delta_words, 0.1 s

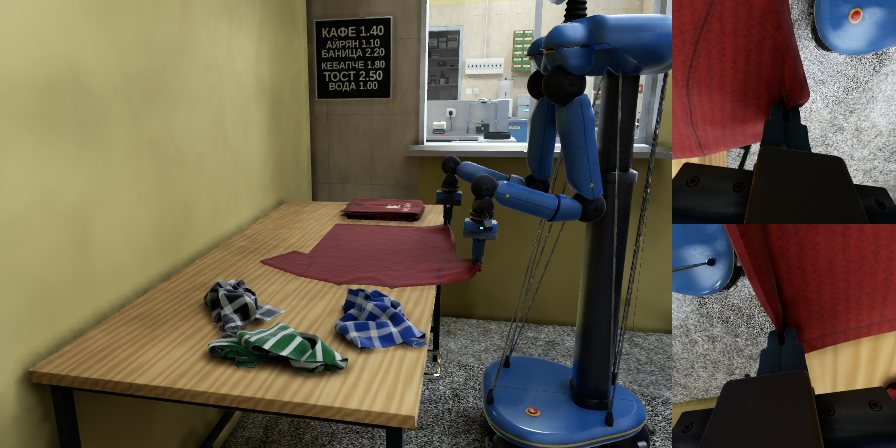R 425 525 2068, -3 100 1, -97 -3 23, 4. L 414 516 1560, -5 100 1, 97 5 -23, 4. Base. Camera 1359, 0 25 97, 100 2 0

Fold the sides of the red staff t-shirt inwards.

R right 13 down 1 near 3 open 1 L right 12 near 3 tipaway 0 open 1 B500500500
